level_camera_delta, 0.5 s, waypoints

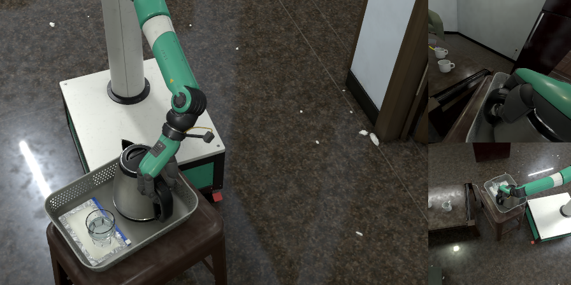R -93 1570 1064, 9 97 -24, -82 -7 -57, 0, tips 23 49 150, 28 69 152, 6 59 148. Camera 2230, 2 78 62, 100 -3 0

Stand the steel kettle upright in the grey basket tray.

R500499500500500500568t498467503i503539501m500550504
